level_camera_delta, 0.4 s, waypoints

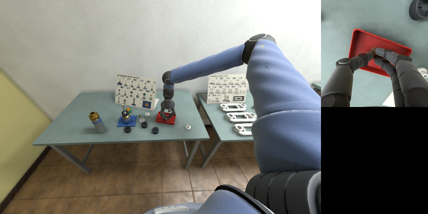R 56 669 633, 0 100 0, -100 0 -4, 3, tips 0 -15 176, 15 12 177, -15 10 178. Base. Head -16 41. Camera 706, 0 66 75, 100 0 0

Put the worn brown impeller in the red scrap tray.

R500501500500500500506t500497499i500503500m500503500 B500500500 E501500
